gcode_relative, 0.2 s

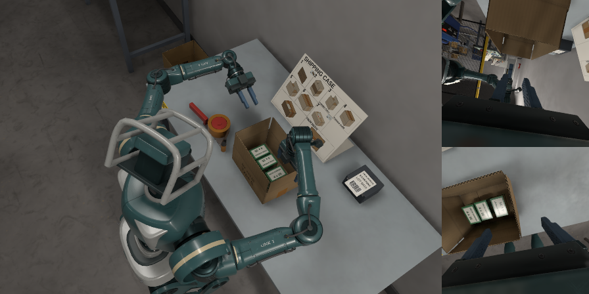R 499 -31 271, 0 0 -100, 0 -100 0, 104. L 510 268 307, 0 -94 -34, 100 0 1, 30. Base. Camera -54 -469 1443, 27 46 -85, 88 -47 2

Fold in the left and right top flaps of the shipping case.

T1 G91 G1 X0.3 Y1.4 Z-1.0
T2 G91 G1 X-0.1 Y0.7 Z-2.0
M100 (base) -0.3 0.4 -0.1
